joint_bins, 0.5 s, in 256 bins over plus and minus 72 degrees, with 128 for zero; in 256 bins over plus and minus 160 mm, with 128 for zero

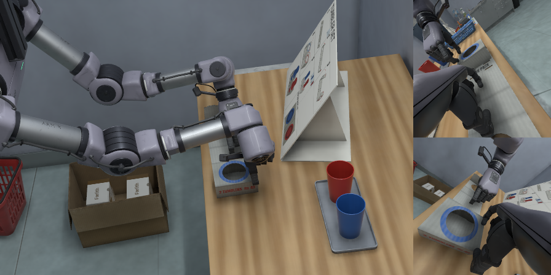R joints 45 -10 51 29 -87 -75, 619 -61 51, 0 2 -100, 12 99 2, 34, tips 15 12 112, 24 78 111, 5 44 74, -11 40 66, -27 37 59. L joints 33 -6 64 31 -89 -76, 572 108 4, 0 -1 -100, -15 99 -1, 33, tips 15 -13 110, 24 -79 112, 5 -43 74, -11 -40 66, -27 -38 59. Torso joints 490. Base. Camera 537 -1281 1253, -2 75 -66, 99 -8 -12

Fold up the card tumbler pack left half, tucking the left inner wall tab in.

128 130 129 135 127 128 90 128 129 128 128 129 129 128 128 128 128 128 128 128 128 128 128 128 128 128 128 128 83 128 128 128 128 127 128 128 128 128 128 128 128 128 128 128 128 128 128 128
